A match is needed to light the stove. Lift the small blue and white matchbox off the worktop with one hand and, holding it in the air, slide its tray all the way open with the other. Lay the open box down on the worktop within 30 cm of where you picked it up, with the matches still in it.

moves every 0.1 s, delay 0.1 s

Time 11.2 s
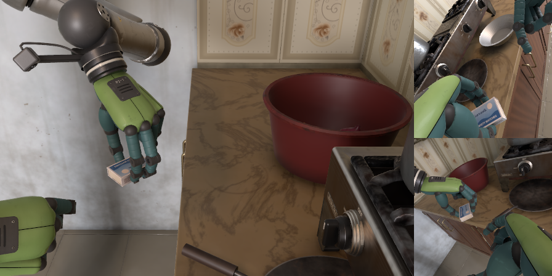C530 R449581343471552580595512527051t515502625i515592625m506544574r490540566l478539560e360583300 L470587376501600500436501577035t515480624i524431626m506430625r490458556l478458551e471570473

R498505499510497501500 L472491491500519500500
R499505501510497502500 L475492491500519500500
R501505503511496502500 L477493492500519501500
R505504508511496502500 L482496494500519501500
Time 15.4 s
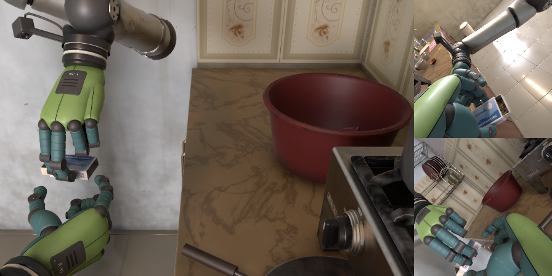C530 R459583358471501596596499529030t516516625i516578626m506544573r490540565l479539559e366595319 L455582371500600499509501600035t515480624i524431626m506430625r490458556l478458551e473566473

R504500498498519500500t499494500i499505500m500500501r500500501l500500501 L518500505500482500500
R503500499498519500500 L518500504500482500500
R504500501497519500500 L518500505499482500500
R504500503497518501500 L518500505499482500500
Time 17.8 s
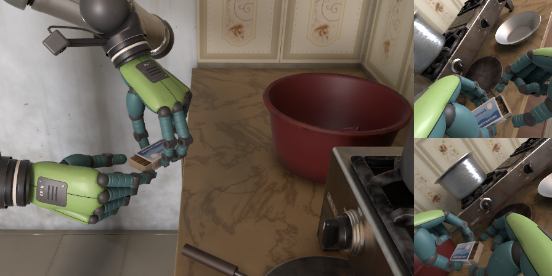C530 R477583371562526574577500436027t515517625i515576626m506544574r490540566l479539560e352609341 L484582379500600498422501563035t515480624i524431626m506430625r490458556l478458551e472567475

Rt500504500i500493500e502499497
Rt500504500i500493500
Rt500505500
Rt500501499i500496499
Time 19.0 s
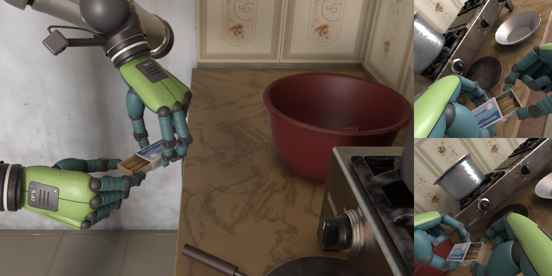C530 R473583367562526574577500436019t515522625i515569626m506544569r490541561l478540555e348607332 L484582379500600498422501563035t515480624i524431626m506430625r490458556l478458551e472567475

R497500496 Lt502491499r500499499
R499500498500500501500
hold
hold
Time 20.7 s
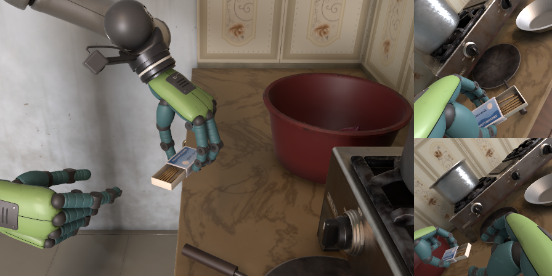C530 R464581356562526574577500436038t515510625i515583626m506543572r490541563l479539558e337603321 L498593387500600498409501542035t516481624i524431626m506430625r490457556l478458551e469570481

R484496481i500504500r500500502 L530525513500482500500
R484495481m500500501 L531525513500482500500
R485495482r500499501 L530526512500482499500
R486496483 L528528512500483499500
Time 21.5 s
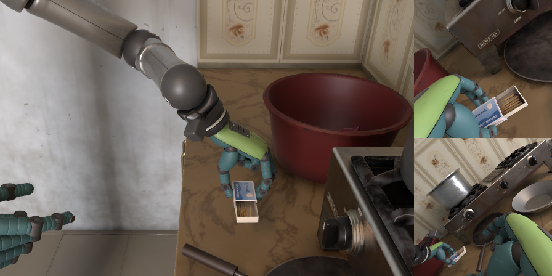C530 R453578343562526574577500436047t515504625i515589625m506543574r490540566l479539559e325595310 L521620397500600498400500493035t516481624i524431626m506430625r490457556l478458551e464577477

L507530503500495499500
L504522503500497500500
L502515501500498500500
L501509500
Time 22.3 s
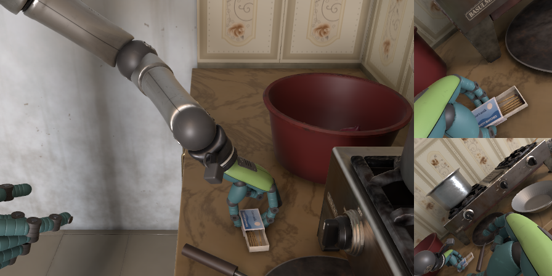C530 R453578342562526574577500436047t515504625i515589625m506543574r490540566l479539559e325595310 L524632398501600498401501487035t515480624i524431626m506430625r490457556l478458551e463581475

Lt500495499i500502499m500502499
L500499501t500501500i500501500m500501500
L500498500i500499500m500499500
L500496500t500501500i500498500m500498500
L500490500t500502500i500497500m500497500
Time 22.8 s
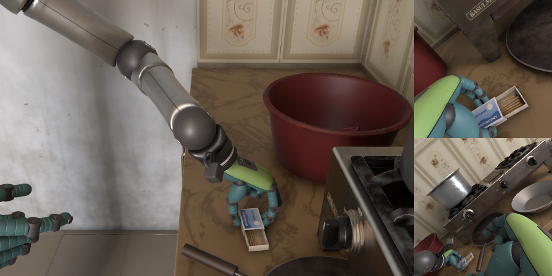C530 R453578342562526574577500436047t515504625i515589625m506543574r490540566l479539559e325595310 L524632398501600498401501487038t515482625i524430626m506429625r490457556l478458551e463580475

L499483501t500503500i500497500m500497500
L496474502t500507500i500490500m500491500r500501504l500501503
L492468505t500511500i500486500m500487500
L485466510t500507500r500502506l501502506
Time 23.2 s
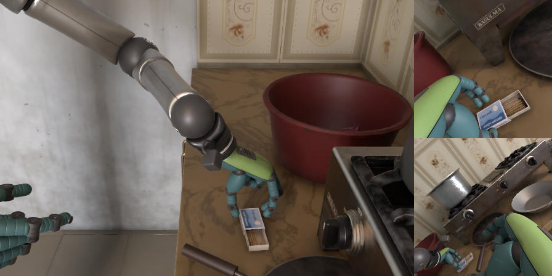C530 R453578342562526574577500436047t515504625i515589625m506543574r490540566l479539559e325595310 L522621399501600498401501487055t515489625i524419626m506419625r490458559l478459553e464578477

L478466514r500501504l500501503e503487519
L475467516r500500504
L476469515r500499503l500500502
L482478511r500500502
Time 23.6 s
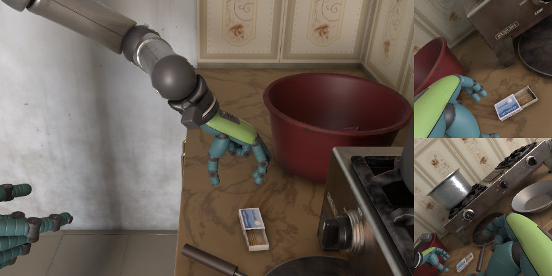C530 R453578342562526574577500436047t515504625i515589625m506543574r490540566l479539559e325595310 L513608405502600498401501487064t515493624i524414626m506414625r490459563l478460556e464573486

L489486507r500500502
L494494503r500501501l501500501
Lr500501501l501500501
L501500500
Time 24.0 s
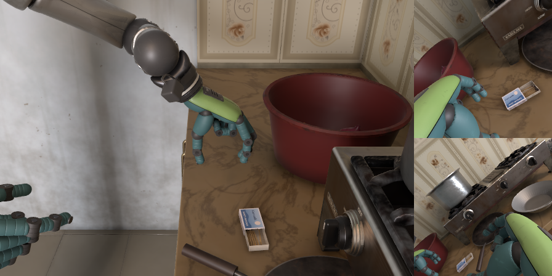C530 R453578342562526574577500436047t515504625i515589625m506543574r490540566l479539559e325595310 L509603407501600498401501487064t515493624i524414626m506414625r490460566l479460558e464572488

Ll500501501
hold
L500500500l500500501
hold
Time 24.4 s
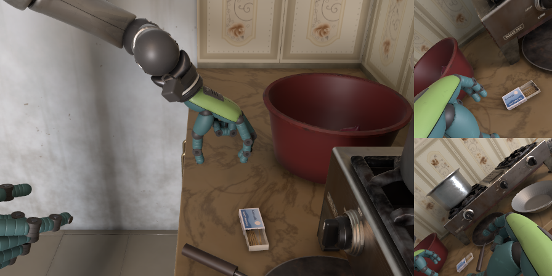C530 R453578342562526574577500436047t515504625i515589625m506543574r490540566l479539559e325595310 L509603407501600498401501487064t515493624i524414626m506414625r490460566l478461559e464572488

hold
hold
hold
hold
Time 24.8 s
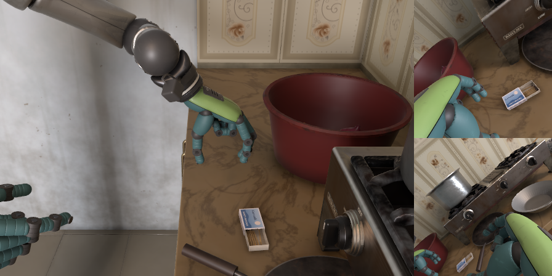C530 R453578342562526574577500436047t515504625i515589625m506543574r490540566l479539559e325595310 L509603408501600498401501487064t515493624i524414626m506414625r490460566l479461560e464572488

hold
hold
hold
hold
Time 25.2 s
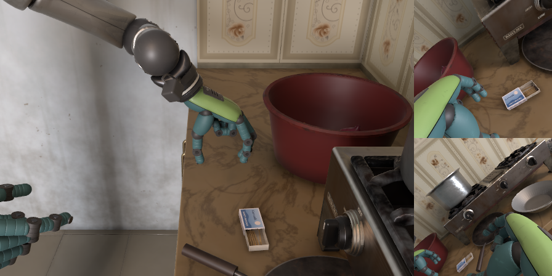C530 R453578342562526574577500436047t515504625i515589625m506543574r490540566l479539559e325595310 L509603408501600498401501487064t515493624i524414626m506414625r490460566l479461560e464572488

done
